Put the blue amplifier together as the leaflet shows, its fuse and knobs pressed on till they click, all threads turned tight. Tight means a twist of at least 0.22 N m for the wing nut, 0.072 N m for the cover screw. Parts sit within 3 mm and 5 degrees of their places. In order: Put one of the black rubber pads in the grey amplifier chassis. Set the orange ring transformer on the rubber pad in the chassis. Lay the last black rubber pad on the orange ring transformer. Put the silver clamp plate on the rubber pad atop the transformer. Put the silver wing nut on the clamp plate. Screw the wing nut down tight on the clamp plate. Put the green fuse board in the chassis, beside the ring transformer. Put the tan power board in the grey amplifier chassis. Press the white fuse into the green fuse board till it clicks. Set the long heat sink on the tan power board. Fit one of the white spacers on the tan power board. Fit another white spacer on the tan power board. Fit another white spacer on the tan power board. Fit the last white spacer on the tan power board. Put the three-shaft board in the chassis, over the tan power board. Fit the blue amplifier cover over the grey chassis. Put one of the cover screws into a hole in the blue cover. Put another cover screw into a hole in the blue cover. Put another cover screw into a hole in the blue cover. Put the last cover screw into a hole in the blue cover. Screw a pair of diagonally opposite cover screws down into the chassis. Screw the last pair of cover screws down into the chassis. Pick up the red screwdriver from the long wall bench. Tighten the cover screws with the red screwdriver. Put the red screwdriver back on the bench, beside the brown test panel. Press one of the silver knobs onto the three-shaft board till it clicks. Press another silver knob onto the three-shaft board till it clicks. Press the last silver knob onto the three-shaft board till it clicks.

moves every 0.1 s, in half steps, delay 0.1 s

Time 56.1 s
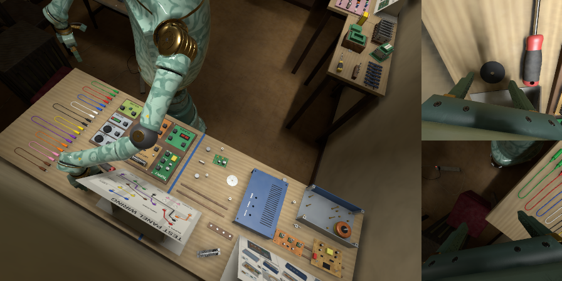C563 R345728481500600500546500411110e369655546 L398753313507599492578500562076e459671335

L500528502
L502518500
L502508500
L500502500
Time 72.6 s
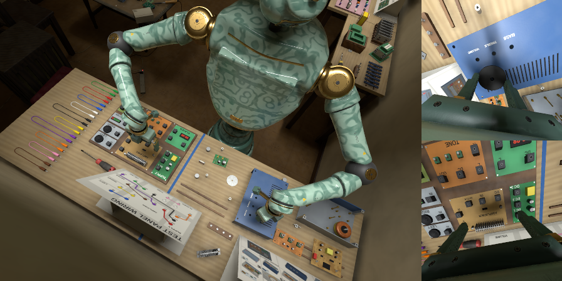C563 R455728349500600500591500459110e435655413 L587734280504600494583500555055e655666309

B496534530
B497527523
B498518515
B499509507
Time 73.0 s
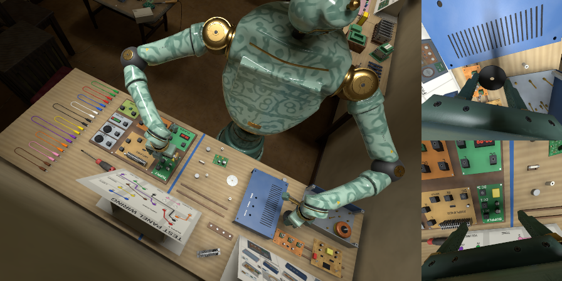C563 R473728336500600500594500467110e447655400 L610734278504600495579500562055e673666312

hold
hold
hold
hold
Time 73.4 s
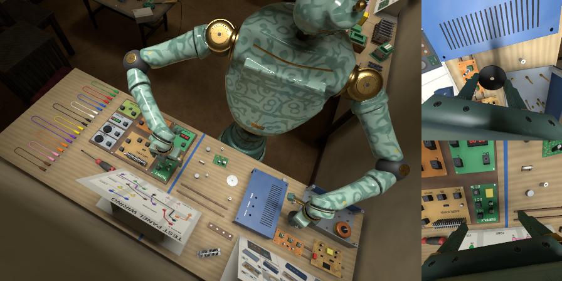C563 R474728335500600500594500467110e447655399 L612733278504600495578500562055e674666312

L502528500
L500552500
L500540500
hold
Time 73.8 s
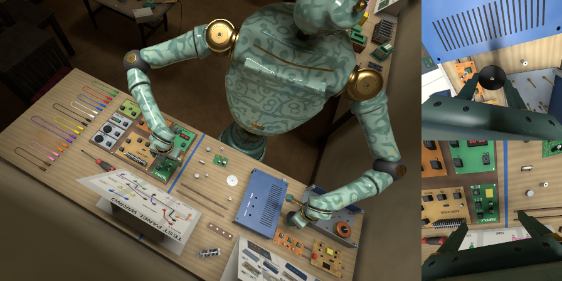C563 R474728335500600500594500467110e447655399 L612740278504600495578500562055e672669313

hold
hold
L500500500
L502496500500502500500
L506476501500510500500
